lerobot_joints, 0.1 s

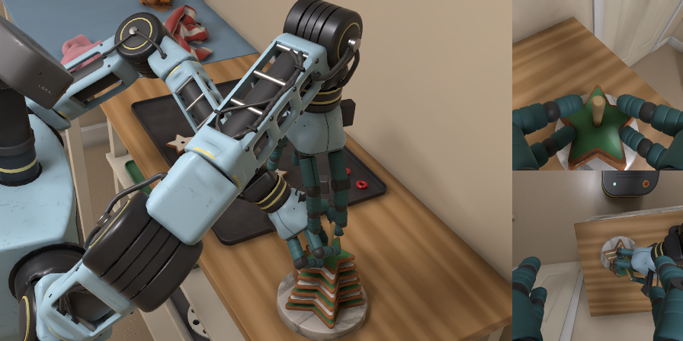R joints -17 145 50 75 140 -115 -60, 399 -259 369, 0 0 -100, 0 100 0, 112, tips 19 -66 131, 19 66 131, -19 66 131, -19 -66 131. L joints 123 -1 -109 92 -104 48 -15, 514 -172 139, 63 -40 -67, -54 -84 0, 28, tips 19 24 112, 19 -21 111, -19 -30 114, -19 29 114. Torso joints 553. Base. Camera 73 -852 912, 31 73 -61, 93 -37 4
{"right_j1.pos": -16.9, "right_j2.pos": 145.1, "right_j3.pos": 49.6, "right_j4.pos": 74.9, "right_j5.pos": 140.5, "right_j6.pos": -115.1, "right_j7.pos": -60.0, "right_grip.pos": 100, "right_thumb_x.pos": 18.6, "right_thumb_y.pos": -65.8, "right_thumb_z.pos": 131.2, "right_index_x.pos": 18.6, "right_index_y.pos": 65.7, "right_index_z.pos": 131.2, "right_middle_x.pos": -18.6, "right_middle_y.pos": 65.7, "right_middle_z.pos": 131.2, "right_ring_x.pos": -18.6, "right_ring_y.pos": -65.7, "right_ring_z.pos": 131.2, "left_j1.pos": 123.2, "left_j2.pos": -0.8, "left_j3.pos": -109.3, "left_j4.pos": 91.6, "left_j5.pos": -104.3, "left_j6.pos": 47.8, "left_j7.pos": -15.4, "left_grip.pos": 25, "left_thumb_x.pos": 18.6, "left_thumb_y.pos": 23.7, "left_thumb_z.pos": 111.6, "left_index_x.pos": 18.6, "left_index_y.pos": -20.5, "left_index_z.pos": 111.2, "left_middle_x.pos": -18.6, "left_middle_y.pos": -29.8, "left_middle_z.pos": 114.2, "left_ring_x.pos": -18.6, "left_ring_y.pos": 29.5, "left_ring_z.pos": 114.0, "t1.pos": 552.8, "forward.pos": 0.0, "left.pos": 0.0, "turn_left.pos": 0.0}

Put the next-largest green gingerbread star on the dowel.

{"right_j1.pos": -16.9, "right_j2.pos": 145.1, "right_j3.pos": 49.6, "right_j4.pos": 74.9, "right_j5.pos": 140.5, "right_j6.pos": -115.1, "right_j7.pos": -59.9, "right_grip.pos": 100, "right_thumb_x.pos": 18.6, "right_thumb_y.pos": -65.8, "right_thumb_z.pos": 131.2, "right_index_x.pos": 18.6, "right_index_y.pos": 65.7, "right_index_z.pos": 131.2, "right_middle_x.pos": -18.6, "right_middle_y.pos": 65.7, "right_middle_z.pos": 131.2, "right_ring_x.pos": -18.6, "right_ring_y.pos": -65.7, "right_ring_z.pos": 131.2, "left_j1.pos": 123.2, "left_j2.pos": -0.7, "left_j3.pos": -109.3, "left_j4.pos": 91.7, "left_j5.pos": -104.3, "left_j6.pos": 47.9, "left_j7.pos": -15.4, "left_grip.pos": 25, "left_thumb_x.pos": 18.6, "left_thumb_y.pos": 24.2, "left_thumb_z.pos": 111.5, "left_index_x.pos": 18.6, "left_index_y.pos": -20.1, "left_index_z.pos": 111.3, "left_middle_x.pos": -18.6, "left_middle_y.pos": -19.6, "left_middle_z.pos": 110.4, "left_ring_x.pos": -18.6, "left_ring_y.pos": 19.3, "left_ring_z.pos": 110.2, "t1.pos": 552.8, "forward.pos": 0.0, "left.pos": -0.1, "turn_left.pos": 0.0}
